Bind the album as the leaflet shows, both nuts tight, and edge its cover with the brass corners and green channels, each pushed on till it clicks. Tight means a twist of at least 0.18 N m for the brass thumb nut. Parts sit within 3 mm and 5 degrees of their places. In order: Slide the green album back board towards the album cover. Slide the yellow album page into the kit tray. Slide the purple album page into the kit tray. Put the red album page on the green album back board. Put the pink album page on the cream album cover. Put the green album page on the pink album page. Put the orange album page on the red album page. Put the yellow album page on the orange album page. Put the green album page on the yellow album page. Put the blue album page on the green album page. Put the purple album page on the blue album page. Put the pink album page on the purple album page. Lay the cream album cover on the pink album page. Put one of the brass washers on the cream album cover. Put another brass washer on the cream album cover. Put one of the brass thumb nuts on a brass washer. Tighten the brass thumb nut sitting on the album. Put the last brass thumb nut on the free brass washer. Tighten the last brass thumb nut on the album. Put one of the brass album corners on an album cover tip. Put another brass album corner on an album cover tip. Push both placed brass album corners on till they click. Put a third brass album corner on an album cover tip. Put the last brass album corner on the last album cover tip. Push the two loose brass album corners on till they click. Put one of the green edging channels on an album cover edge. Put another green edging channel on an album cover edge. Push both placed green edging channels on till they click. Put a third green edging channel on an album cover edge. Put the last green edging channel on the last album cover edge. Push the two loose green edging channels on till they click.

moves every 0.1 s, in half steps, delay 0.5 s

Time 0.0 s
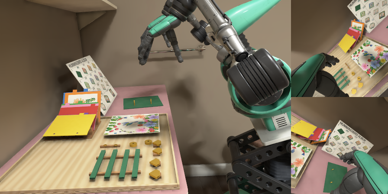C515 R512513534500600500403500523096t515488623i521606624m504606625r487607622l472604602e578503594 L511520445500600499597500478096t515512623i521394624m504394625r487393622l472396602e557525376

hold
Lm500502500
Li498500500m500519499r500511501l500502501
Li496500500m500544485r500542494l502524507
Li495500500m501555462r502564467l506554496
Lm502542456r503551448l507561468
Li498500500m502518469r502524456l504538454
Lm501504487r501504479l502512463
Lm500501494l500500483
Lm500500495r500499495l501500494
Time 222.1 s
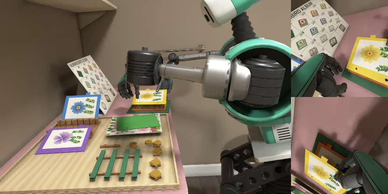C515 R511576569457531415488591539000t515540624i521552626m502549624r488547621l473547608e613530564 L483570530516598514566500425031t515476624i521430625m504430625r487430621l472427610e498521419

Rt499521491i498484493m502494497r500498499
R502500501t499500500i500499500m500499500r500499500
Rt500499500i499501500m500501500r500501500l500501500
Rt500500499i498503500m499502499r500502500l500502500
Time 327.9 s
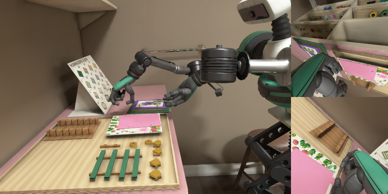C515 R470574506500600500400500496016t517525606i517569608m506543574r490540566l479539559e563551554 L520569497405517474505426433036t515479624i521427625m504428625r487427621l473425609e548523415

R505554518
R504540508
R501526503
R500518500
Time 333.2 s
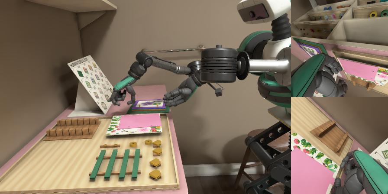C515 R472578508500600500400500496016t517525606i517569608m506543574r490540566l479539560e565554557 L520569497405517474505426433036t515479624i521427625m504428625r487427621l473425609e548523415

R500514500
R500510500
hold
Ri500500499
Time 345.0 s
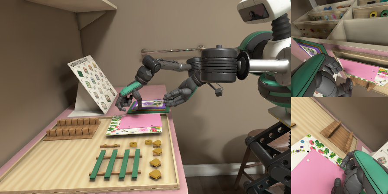C515 R479579491499600501400499500016t517525606i517569608m506544574r490540566l478539560e562546555 L520569497405517474505426433036t515479624i521427625m504428625r487427621l473425609e548523415

R511528466499500502500
R505524485
R501514496
hold
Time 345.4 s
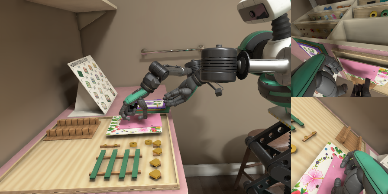C515 R485583473497600500400497500016t517525606i517569608m506544574r490540566l478539560e559549545 L520569497405517474505426433036t515479624i521427625m504428625r487427621l473425609e549523415

hold
hold
R501506504i500499500
R501504511
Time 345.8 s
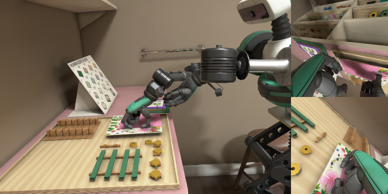C515 R486588469496600500400496500016t517525606i517569608m506544574r490540566l478539560e558551541 L520569497405517474505426433036t515479624i521427625m504428625r487427621l473425609e549523415

R500502515t500500501
R500502519t500499502
R500502519t499499502
R500502519
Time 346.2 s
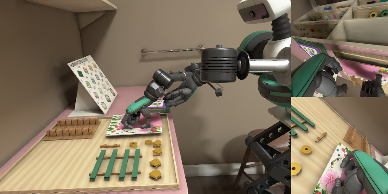C515 R486588469496600500400496500016t517525606i517569608m506544574r490540566l478539560e559551542 L520569497405517474505426433036t515479624i521427625m504428625r487427621l473425609e549523415

R500502519
R500502519t498499501
R500502515
hold
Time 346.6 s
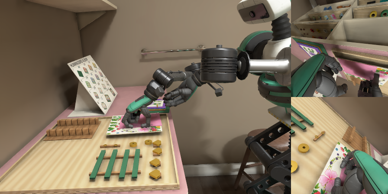C515 R486588471496600500400496500015t518525606i517569608m506544574r490540566l478539560e559551543 L520569497405517474505426433036t515479624i521427625m504428625r487427621l473425609e549523415

hold
Rt499499500
hold
R500496515i500501500
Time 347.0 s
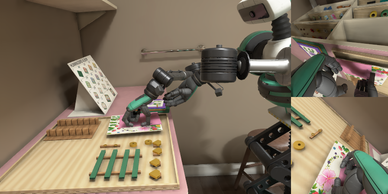C515 R486588475496600500400496501015t517525607i517569608m506544574r490540566l478539560e560551546 L520569497405517474505426433036t515479624i521427625m504428625r487427621l473425609e548523415

R497482535t499499500
R488470559501500498500
R475466580
R467468590499500496500t501500500i500499500
R462468593e512476542
R462466593499500496500
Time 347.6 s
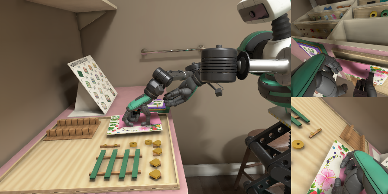C515 R486587477496600500400496500016t517525607i517569608m506544574r490540566l478539560e561551549 L520569497405517474505426433036t515479624i521427625m504428625r487427621l473425609e548523415

R462466593501500496500t500501500
R471474571
R487486536
R498498508500500500500
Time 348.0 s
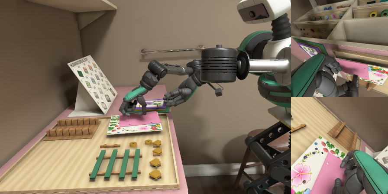C515 R481580494498600500400498501017t516524607i517569608m506544574r490540566l478539560e563547558 L520569497405517474505426433036t515479624i521427625m504428625r487427621l473425609e548523415

hold
hold
hold
R487498502500488500500 L504500520500496500500
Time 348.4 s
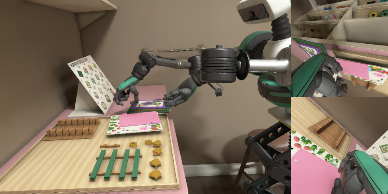C515 R474574511500600500400500500016t517525607i517569608m506544574r490540566l478539560e565544562 L520569497405517474505426433036t515479624i521427625m504428625r487427621l473425609e548523415

R475498505500478500500 L508500536500494500500
R480498504500484500500 L507500530
hold
hold
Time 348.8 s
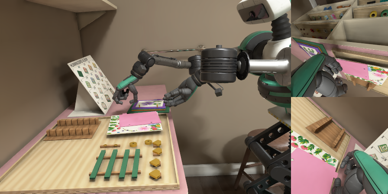C515 R474574511500600500400500500016t517525607i517569608m506544574r490540566l478539560e565544562 L520569497405517474505426433036t515479624i521427625m504428625r487427621l473425609e548523415

L501498498
R501504503
R499530516
R499556529
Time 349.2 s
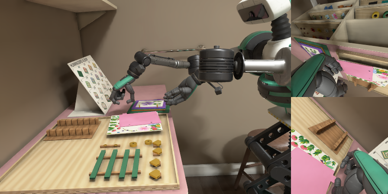C515 R470574512500600501401501490016t517525607i517569608m506544574r490540566l478539560e564544561 L521569503406517471507426434036t515479624i521427625m504428625r487427621l473425609e549524422

R499560525
R500548513
R501534504
R500522500
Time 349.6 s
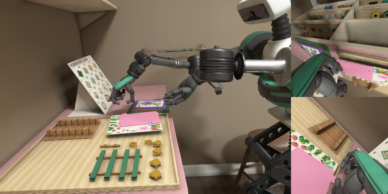C515 R470577513500600501400500490016t517525607i517569608m506544574r490540566l478539560e565545561 L521569502406517471507426433036t515479624i521427625m504428625r487427621l473425609e549524421

Re501496503
hold
R502498501
hold
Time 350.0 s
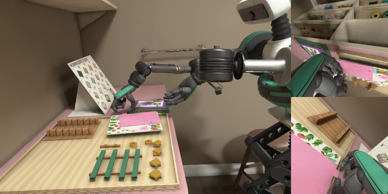C515 R470588516500600501400500490016t517525607i517569608m506544574r490540566l478539560e567549563 L521569502406517471507426433036t515479624i521427625m504428625r487427621l473425609e549524421

Rt500502500i500497500
Rt501505500i501495500
hold
Ri501495500
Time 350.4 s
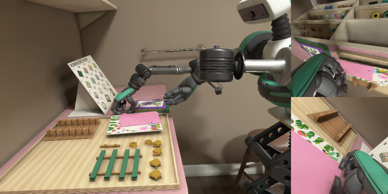C515 R470589516500600501400500490016t517525607i517569608m506544574r490540566l478539560e567549563 L521569502406517471507426433036t515479624i521427625m504428625r487427621l473425609e549524421

Ri500495500
Rt500502499i500495500
Rt500501498i500497498
Rt501511494i502489493m500500497r500501498l500500498
